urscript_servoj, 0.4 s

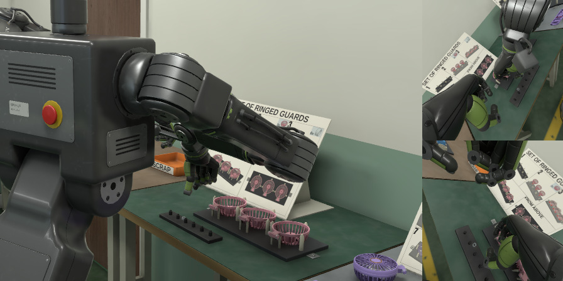R joints 59 22 -82 106 29 -77 71, 457 18 84, -3 7 -100, 97 24 -2, 18, tips 17 24 107, 17 69 108, 6 44 74, -10 41 66, -21 39 59. L joints 111 50 -124 119 77 -34 27, 443 128 185, -1 0 -100, -67 74 0, 11, tips 17 -29 107, 17 -65 108, 7 -44 74, -10 -41 66, -21 -39 60. Torso joints 463. Base. Camera -744 -795 555, 82 52 -22, 54 -84 3
servoj([1.0300, 0.3925, -1.4235, 1.8578, 0.5092, -1.3393, 1.2456]) # right
rq_move(208) # right
set_thumb([0.017, 0.024, 0.107]) # right
set_index([0.017, 0.069, 0.108]) # right
set_middle([0.006, 0.044, 0.074]) # right
set_ring([-0.010, 0.041, 0.066]) # right
set_little([-0.021, 0.039, 0.059]) # right
servoj([1.9319, 0.8762, -2.1572, 2.0755, 1.3355, -0.5905, 0.4770]) # left
rq_move(227) # left
set_thumb([0.017, -0.029, 0.107]) # left
set_index([0.017, -0.065, 0.108]) # left
set_middle([0.007, -0.044, 0.074]) # left
set_ring([-0.010, -0.041, 0.066]) # left
set_little([-0.021, -0.039, 0.060]) # left
set_torso([0.463])
set_base([0.000, 0.000, 0.0000])

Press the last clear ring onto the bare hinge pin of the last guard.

servoj([1.0062, 0.2905, -1.4785, 1.8029, 0.4046, -1.4365, 1.3061]) # right
rq_move(220) # right
set_thumb([0.017, 0.026, 0.106]) # right
set_index([0.018, 0.065, 0.108]) # right
set_middle([0.007, 0.044, 0.074]) # right
set_ring([-0.010, 0.040, 0.066]) # right
set_little([-0.021, 0.039, 0.060]) # right
servoj([1.9689, 0.9749, -2.1709, 2.1022, 1.4239, -0.6156, 0.3432]) # left
set_index([0.018, -0.065, 0.107]) # left
set_middle([0.007, -0.043, 0.073]) # left
set_base([0.000, 0.000, 0.0003])
